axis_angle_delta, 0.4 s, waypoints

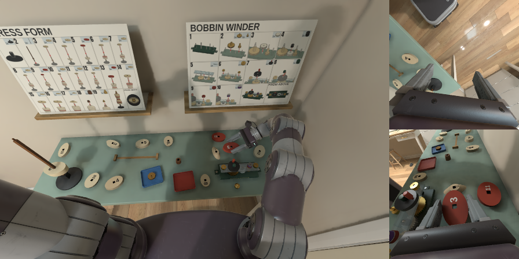R 496 -220 50, -13 83 -55, 99 16 -1, 58. L 111 481 252, 0 4 -100, -66 75 3, 94. Base. Camera 18 -4 784, 63 -3 -77, -4 -100 0

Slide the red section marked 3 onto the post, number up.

right position: -2.8 14.3 3.5; rotation: 0.78 0.33 -0.53 21.6; gripper: 5.4
left position: 0.0 0.0 0.0; rotation: -0.96 -0.29 -0.06 0.1
base: 0.0 0.0 0.0
